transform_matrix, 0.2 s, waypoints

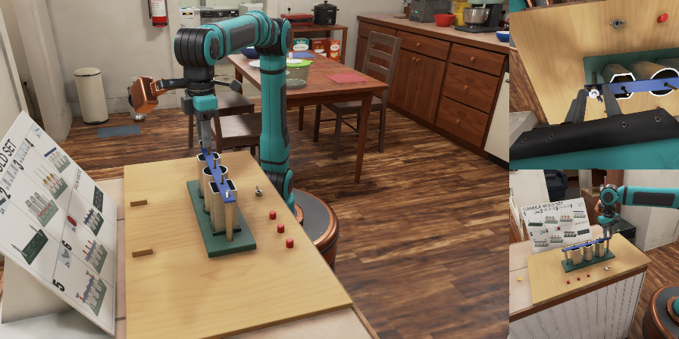R 620 -215 151, 0 1 -100, 92 39 0, 30. Base. Camera 1549 -106 537, -89 1 -45, 2 100 -1
matrix: -0.389 0.921 -0.002 0.620 0.921 0.389 0.012 -0.215 0.012 0.003 -1.000 0.151; gripper: 0.030
base: 0.000 0.000 0.000

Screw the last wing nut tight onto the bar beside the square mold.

matrix: -0.397 0.918 -0.003 0.620 0.918 0.397 0.013 -0.214 0.013 0.002 -1.000 0.161
